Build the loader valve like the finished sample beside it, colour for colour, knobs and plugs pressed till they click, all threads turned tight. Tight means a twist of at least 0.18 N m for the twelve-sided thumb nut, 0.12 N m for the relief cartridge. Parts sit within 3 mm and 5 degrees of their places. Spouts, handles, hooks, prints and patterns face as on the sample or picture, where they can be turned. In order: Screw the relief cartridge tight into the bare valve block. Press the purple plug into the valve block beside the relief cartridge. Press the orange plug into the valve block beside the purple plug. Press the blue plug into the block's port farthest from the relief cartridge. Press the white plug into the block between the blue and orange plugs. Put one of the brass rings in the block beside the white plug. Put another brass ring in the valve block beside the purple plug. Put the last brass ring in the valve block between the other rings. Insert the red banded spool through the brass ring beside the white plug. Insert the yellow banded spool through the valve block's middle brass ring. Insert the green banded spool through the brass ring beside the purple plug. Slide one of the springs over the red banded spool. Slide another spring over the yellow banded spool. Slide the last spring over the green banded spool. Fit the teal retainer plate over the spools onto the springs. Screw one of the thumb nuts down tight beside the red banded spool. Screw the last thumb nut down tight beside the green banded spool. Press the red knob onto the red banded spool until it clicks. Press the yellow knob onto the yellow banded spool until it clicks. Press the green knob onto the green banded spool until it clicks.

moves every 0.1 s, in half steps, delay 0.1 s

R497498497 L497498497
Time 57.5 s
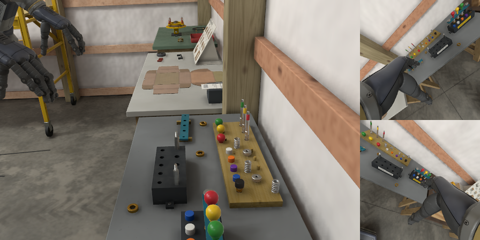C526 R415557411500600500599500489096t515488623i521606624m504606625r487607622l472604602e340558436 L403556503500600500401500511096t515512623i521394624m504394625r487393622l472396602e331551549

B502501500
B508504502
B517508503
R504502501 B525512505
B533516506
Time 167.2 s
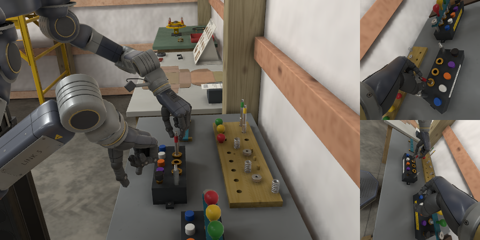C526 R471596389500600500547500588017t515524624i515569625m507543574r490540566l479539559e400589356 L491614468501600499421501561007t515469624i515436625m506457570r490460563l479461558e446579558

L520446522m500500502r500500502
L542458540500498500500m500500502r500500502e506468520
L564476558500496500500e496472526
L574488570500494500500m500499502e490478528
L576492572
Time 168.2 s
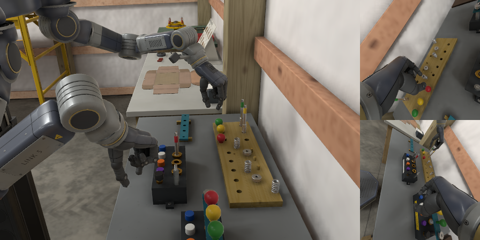C526 R471596389500600500547500588017t515524624i515569625m507543574r490540566l479539559e400589356 L524603497501600500417501555010t515471624i515435625m507457574r490460566l479461559e447568565

L574496568500494500500e520480492
L574498568500494498500e524482486
L576502568500496498500e528484480
L572508566500496500500e530486474
L564516558500496500500e530488470
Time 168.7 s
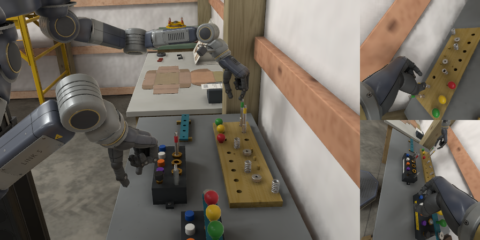C526 R471596389500600500547500588017t515524624i515569625m507543574r490540566l479539559e400589356 L545603515500600499414500552010t515471624i515435625m507457574r490460566l479461559e453563563

L542526540500496498500
L518530520
L502522506
L498508502
hold
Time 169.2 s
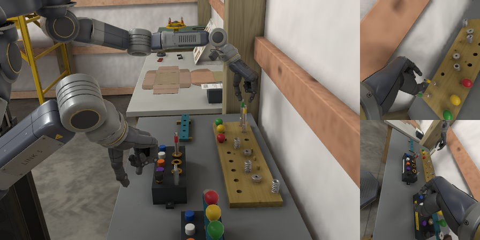C526 R471595389500600500547500588017t515524624i515569625m507543574r490540566l479539559e400589356 L554609523500600499413501550010t515471624i515435625m507457574r490460566l479461559e457562558

hold
hold
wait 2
L498514500502500500500
L498530498
L498538498502500502500
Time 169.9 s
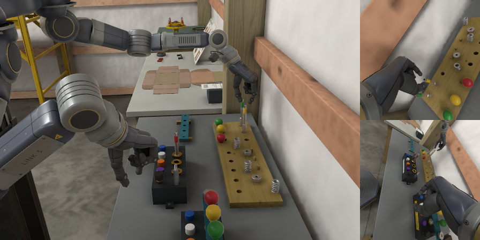C526 R471595389500600500547500588017t515524624i515569625m507543574r490540566l479539559e400589356 L554612523500600500413500550010t515471624i515435625m507457574r490460566l479461559e457563557

L498536500t500496500i500504500
L498528500
L498516502t500496500i500505500
L498506500t500496500i500505500
Lt500496500i500505500
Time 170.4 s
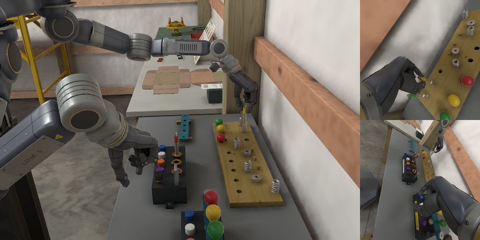C526 R471595389500600500547500588017t515524624i515569625m507543574r490540566l479539559e400589356 L554619523499600501413499550004t515467624i515440625m507457574r490460566l479461559e457566555

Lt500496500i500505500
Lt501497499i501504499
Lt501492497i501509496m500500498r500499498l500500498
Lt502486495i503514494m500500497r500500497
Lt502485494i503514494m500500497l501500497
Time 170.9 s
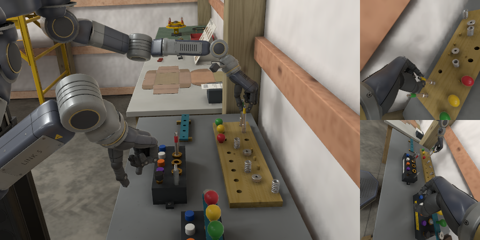C526 R471596389500600500547500588017t515524624i515569625m507543574r490540566l479539559e400589356 L554619522499600501413499550000t515465624i516443625m507456573r490459565l479461558e457566555

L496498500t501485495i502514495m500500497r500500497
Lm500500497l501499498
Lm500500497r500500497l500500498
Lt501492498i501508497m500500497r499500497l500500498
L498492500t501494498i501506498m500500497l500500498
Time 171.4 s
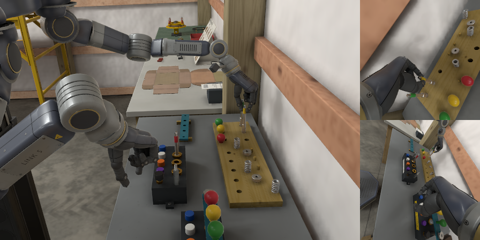C526 R471595389500600500547500588017t515524624i515569625m507543574r490540566l479539559e400589356 L554619522500600501413499550000t515464624i516443625m507456568r491460560l479461555e457567555

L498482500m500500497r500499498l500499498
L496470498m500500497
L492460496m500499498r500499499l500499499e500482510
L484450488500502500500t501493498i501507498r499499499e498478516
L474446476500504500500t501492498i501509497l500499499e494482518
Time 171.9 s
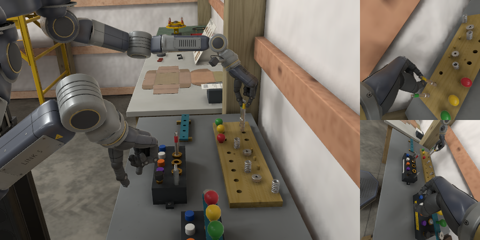C526 R471595389500600500547500588017t515524624i515569625m507543574r490540566l479539559e400589356 L553613522500600501413499550000t515464624i516443625m507455564r490459558l479459552e457564556

L460450462500506500500t502490497i502510496m500500499r500499499e492488518
L452454452500508500500t502488496i502511496r500499499e488492518
L442464440500508500500t502487496i502512496r500499499e488496516
L434474430500508500500t501485495i502514495
L428482428498508500500
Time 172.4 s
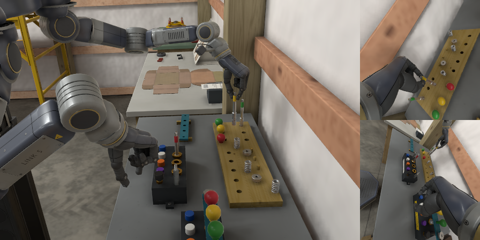C526 R471595389500600500547500588017t515524624i515569625m507543574r490540566l479539559e400589356 L541601509500600501417500555000t515463624i516444625m507455563r490457556l478459551e454561562

L428486426498508502500
L428490426500508502500t502486495
L428492424500508500500e504502494
L428492426500508500500e506500494
L428492426500508502500e510500490
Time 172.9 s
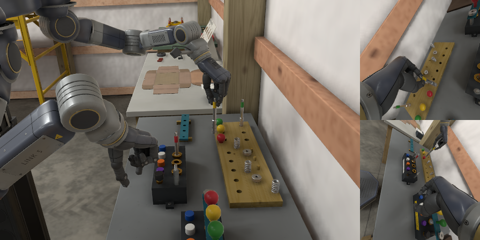C526 R471595389500600500547500588017t515524624i515569625m507543574r490540566l479539559e400589356 L522598488501600501421500561000t515463624i516444625m507455563r490457556l478459551e452564563

L426494426500508502500e514502484
L428494426500508500500e518504478
L430496428500508500500e520504474
L432500430498508502500e522504468
L438508438500508502500
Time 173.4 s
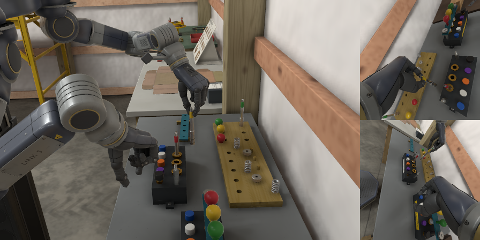C526 R471595389500600500547500588017t515524624i515569625m507543574r490540566l479539559e400589355 L503597468500600501426500567000t515463624i516444625m507455563r490457556l478459551e456564558

L448514450500506500500
L462514462498504500500
L472516474500504500500
L484514488
L492510496
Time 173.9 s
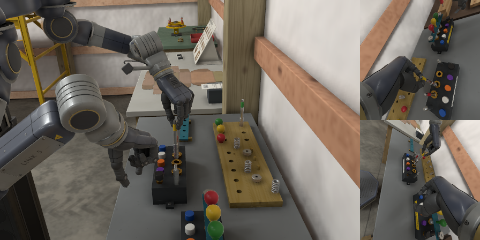C526 R471596389500600500547500588017t515524624i515569625m507543574r490540566l479539559e400589355 L492601456500600501429499570000t515463624i516444625m507455563r490457556l478459551e459567551

L496504500
hold
hold
hold
hold
L498500502
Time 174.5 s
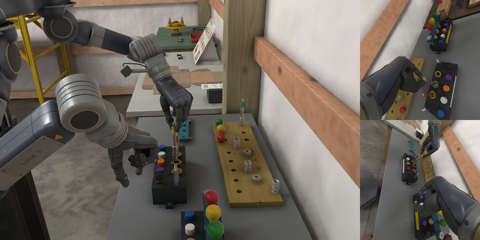C526 R471596389500600500547500588017t515524624i515569625m507543574r490540566l479539559e400589355 L491602456500600501429499570000t515463624i516444625m507455563r490457556l478459551e459568550

hold
hold
hold
L498500504498500496500
L496502506494500492500
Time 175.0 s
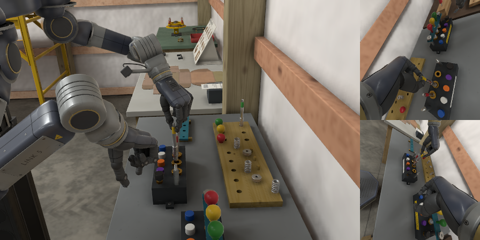C526 R471596389500600500547500588017t515524624i515569625m507543574r490540566l479539559e400589355 L492602456500600501429500570000t515463624i516444625m507455563r490457556l478459551e459568550

L494504506492500492500
L496506504
L498508500
L498510500
L498510500
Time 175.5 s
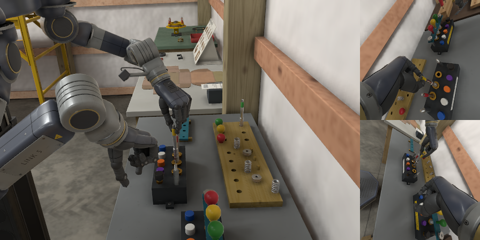C526 R471595389500600500547500588017t515524624i515569625m507543574r490540566l479539559e400589355 L491604457504600497429505570000t515463624i516444625m507455563r490457556l478459551e456571553

L498508502
L498506502
L498508502
L498508502e500496502
L498508502
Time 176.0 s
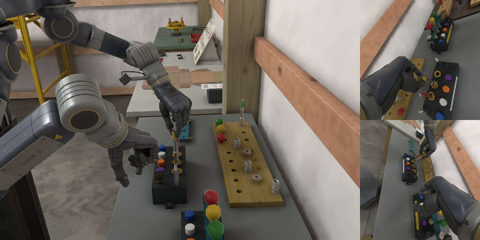C526 R471595389500600500547500588017t515524624i515569625m507543574r490540566l479539559e400589355 L491607456504600497429505570000t515463624i516444625m507455563r490457556l478459551e455573552

L498506502
hold
hold
hold
L498510500
L498522500
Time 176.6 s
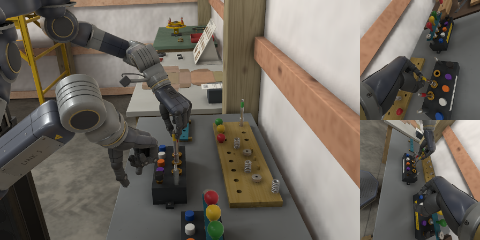C526 R471596389500600500547500588017t515524624i515569625m507543574r490540566l479539559e400589356 L491608457504600497429505570000t515463624i516444625m507455563r490457556l478459551e455572553

L498526502
L498524502
L496524502
L496520502
L498512500
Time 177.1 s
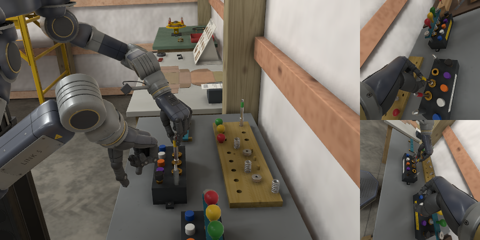C526 R471595389500600500547500588017t515524624i515569625m507543574r490540566l479539559e400589356 L491615457504600497429505570000t515463624i516444625m507455563r490457556l478459551e452576553

hold
Lt504486495
hold
Lt503489497i502511496
Lt501496499i501504499
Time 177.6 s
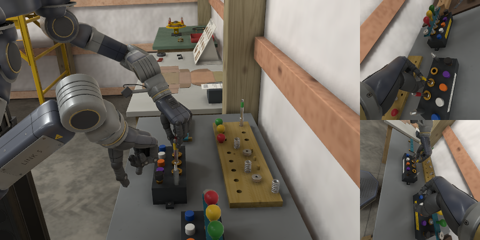C526 R471595389500600500547500588017t515524624i515569625m507543574r490540566l479539559e400589356 L492616457504600497429505570000t515463624i516444625m507455563r490457556l478459551e452577553

L496502500t500501500i500499500
Lt500502500i500498500
Lt500503500i499497500
Lt500503500i499497500
hold
Li500497500m500500502r500501502l500501502
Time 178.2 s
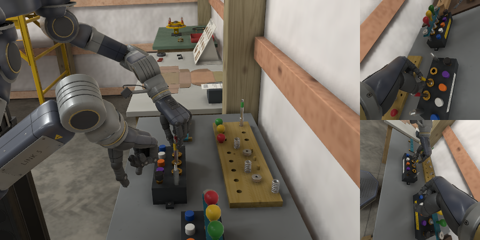C526 R471596389500600500547500588017t515524624i515569625m507543574r490540566l479539559e400589356 L491617456504600497429505570004t514467624i516440626m507455563r490457556l478459551e452577553

Lt501501500m500501507r500502506l501503503
Lt501501500m500500505l501502505
Lm500500503
L498494502m499500502r500500502l500501503
L498476502r500500502l500500502
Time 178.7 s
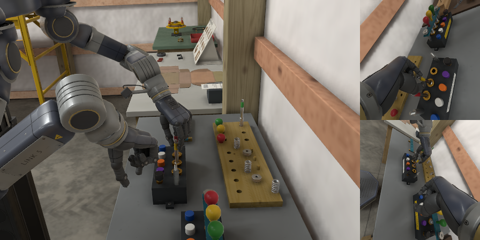C526 R471596389500600500547500588017t515524624i515569625m507543574r490540566l479539559e400589356 L491617457504600497429505570007t515469624i516437626m507456569r490459562l479461556e452577553

L500456504t500502501i499498500m500500502r500500502
L512446516500498500500m500500502r500500502l501500502e518466510
L526446534500494500500t500502500m500500502r500500502
L544462560500492502500m500500502l500500501
L556478580500490502500m500500502
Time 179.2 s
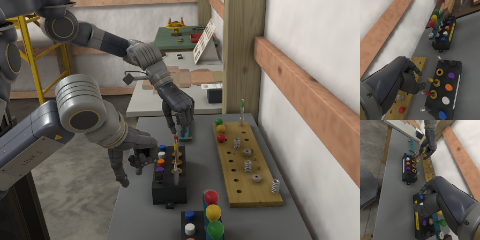C526 R471596389500600500547500588017t515524624i515569625m507543574r490540566l479539559e400589355 L494606460504600497428505569010t515471625i515435626m506456572r490459565l479462559e454571555

L564490588500488502500m500500502
L566494588502488502500e478484534
L566496588502488500500e480484530
L566498586500488500500e482488524
L566498586500488500500e488490516
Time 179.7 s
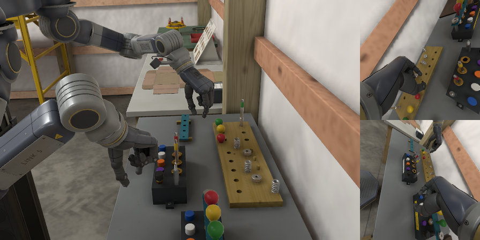C526 R471595389500600500547500588017t515524624i515569625m507543574r490540566l479539559e400589356 L512603483503600498421503561011t515471624i515435626m506456574r490459566l478461560e448567565

L566496588500488500500e492490512
L564498588500488502500e498488508
L564498586502488502500e504486504
L564498586502488500500e510484500
L566498586500488500500
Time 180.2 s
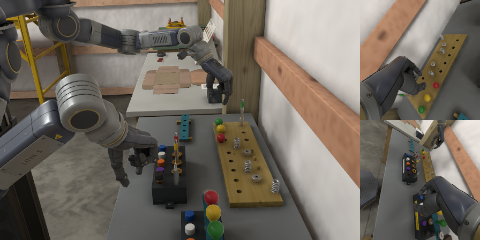C526 R471596389500600500547500588017t515524624i515569625m507543574r490540566l479539559e400589356 L530603506501600499414502552011t515471624i515435626m506456574r490459566l478461560e446564568

L566500586500488500500
L564502584502488500500
L560508582502488500500
L554516574500490500500
L536526550502492500500
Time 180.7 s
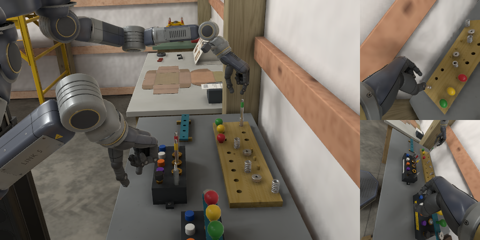C526 R471595389500600500547500588017t515524624i515569625m507543574r490540566l479539559e400589356 L548603530500600499409500542011t515471624i515435626m506456574r490459566l478461560e451560565

L516530524e512500486
L504520508
L498506502
hold
hold
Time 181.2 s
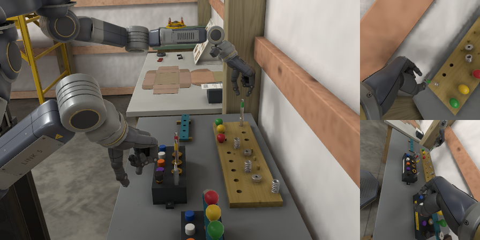C526 R471595389500600500547500588017t515524624i515569625m507543574r490540566l479539559e400589356 L554609537500600500408500539011t515471624i515435626m506456574r490459566l478461560e454560562

hold
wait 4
L496498498
hold
hold
hold
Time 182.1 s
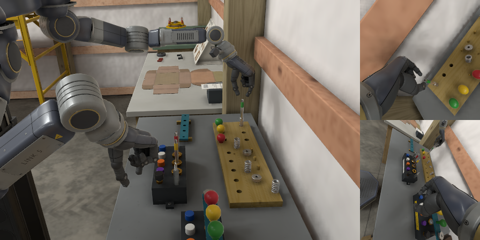C526 R471595389500600500547500588017t515524624i515569625m507543574r490540566l479539559e400589356 L554609536500600500408500539011t515471624i515435626m506456574r490459566l478461560e454560562

L498514500
L498532500
L498540500
L498538500t501496500i501505500
L498528500i501506500
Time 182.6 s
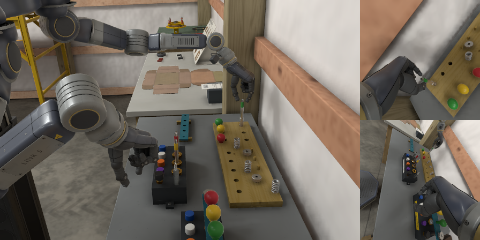C526 R471595389500600500547500588017t515524624i515569625m507543574r490540566l479539559e400589356 L554616537500600500408500539010t515471624i515435626m506456574r490459566l478461560e454563561

L496518500t500496500i501506500
Lt500496500i501506500
Lt500496500i501506500
Lt500496500i500505500
L498500500t500495498i500506497
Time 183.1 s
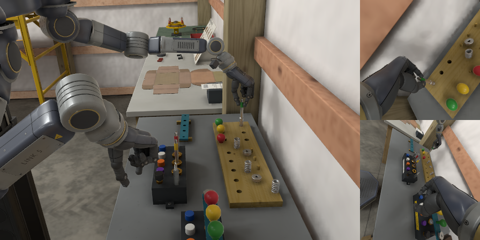C526 R471595389500600500547500588017t515524624i515569625m507543574r490540566l479539559e400589356 L554619536500600500408500539002t515466625i516443627m506456574r490459566l478461560e454565560

Lt501490496i502512495m500500497r500500497l501499498
Lt502484494i503516493
Li503515494m500500497r500500497l501499497
Lm500500497r500500497
Lm500500497l500500498
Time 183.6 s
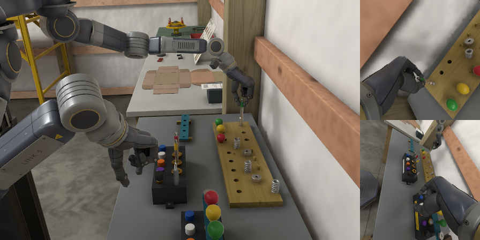C526 R471595389500600500547500588017t515524624i515569625m507543574r490540566l479539559e400589356 L554620536500600500408500539000t515465624i517445625m506456571r490459563l479460557e454565560

Lm500500497r500500497l500500498
L496496500
L496490500m500500497r500499497l500499498
L498482500
L496468496m500500497r500499497l500499498
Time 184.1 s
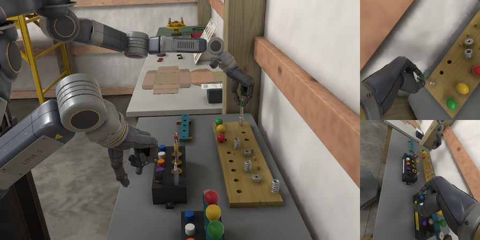C526 R471595389500600500547500588017t515524624i515569625m507543574r490540566l479539559e400589356 L554619536500600500408500539000t515465624i518445625m506456566r490459559l479460554e453565560

L492456492500502500500e500478512
L484448480500504500500
L474446468498506500500m500499498r499499499l500499499
L464448450498510500500
L456456438500512500500
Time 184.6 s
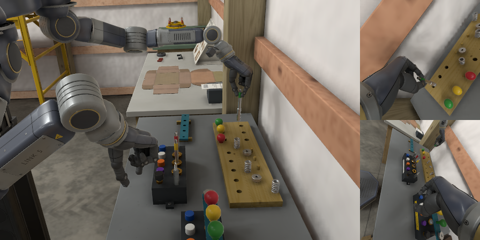C526 R471595389500600500547500588017t515524624i515569625m507543574r490540566l479539559e400589356 L550606531500600499409501542000t515465624i518445625m506455563r490458556l478458551e452561564

L446466424500514500500e490494512
L440476416500514500500t503485495e492496510
L438484412500514500500e496500504
L436490412500514502500e500504498
L436492410500514502500e506504492
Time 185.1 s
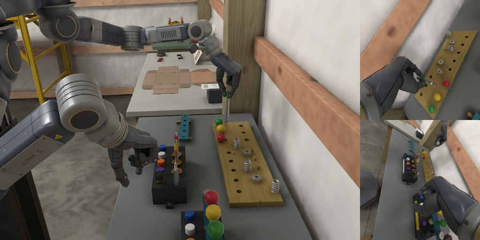C526 R471595389500600500547500588017t515524624i515569625m507543574r490540566l479539559e400589356 L535599509501600500415501553000t515465624i518445625m506455562r489457556l478458551e449560567

L438492408500514500500e510504488
L436492410498514500500e514504484
L436494410498514502500e518502482
L438492410500514500500e524500476
L438492410500514500500e528498470
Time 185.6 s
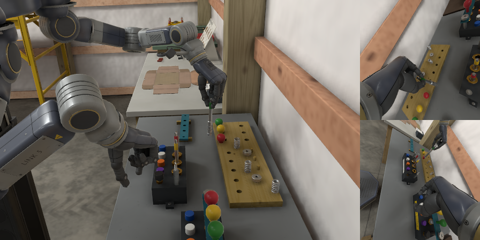C526 R471596389500600500547500588017t515524624i515569625m507543574r490540566l479539559e400589356 L518598484500600500423500564000t515465624i518445625m506455562r489457556l478458551e452561564

L436494410500514500500e528500466
L436494412500514500500e530498462
L438496412498514500500e532498456
L440500416498514502500
L446506426500514500500t504485495
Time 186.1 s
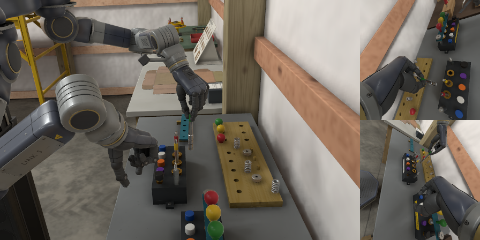C526 R471596389500600500547500588017t515524624i515569625m507543574r490540566l479539559e400589356 L502597459500600499432501574000t515465624i518445625m506455562r489457556l478458551e460561554

L454512436500512500500
L464516452500508500500
L474516468498506500500
L484514484
L492512494
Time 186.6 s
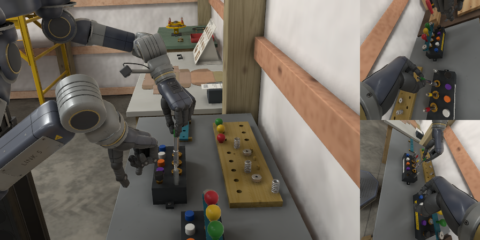C526 R471596389500600500547500588017t515524624i515569625m507543574r490540566l479539559e400589355 L492601445500600499439501579000t517465624i518445626m506455562r489457556l478458551e465563544

hold
L498500502
hold
hold
hold
